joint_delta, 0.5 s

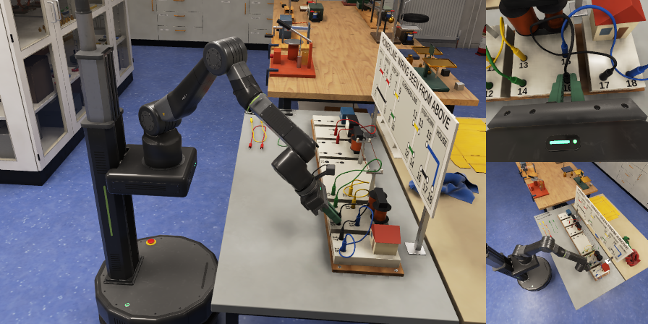R joints 37 55 61 44 36 -67, 665 -402 66, 68 0 -74, 0 -100 0, 11. Torso joints 425. Base. Camera 452 -1514 854, -5 87 -49, 100 7 2

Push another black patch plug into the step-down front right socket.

R496497500478502520519 B500500500
